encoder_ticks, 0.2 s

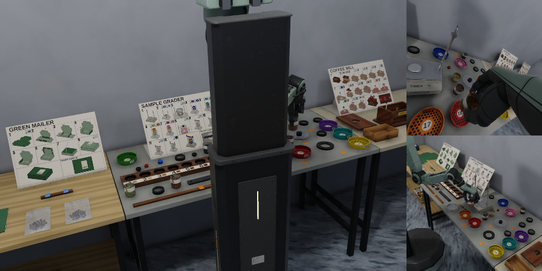R joints 59 8 107 16 -79 -24, 419 -420 203, 3 -3 -100, 83 -55 4, 40, tips 20 24 149, 31 83 150, 8 84 150, -14 51 68. Torso joints 738. Base. Camera -1153 386 957, 88 -20 -42, -25 -97 -6
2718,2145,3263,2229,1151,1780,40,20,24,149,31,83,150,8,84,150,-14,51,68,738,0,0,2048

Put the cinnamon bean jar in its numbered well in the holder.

2670,2120,3351,2212,1096,1826,26,21,39,146,30,75,148,8,76,147,-14,51,68,738,0,0,2048
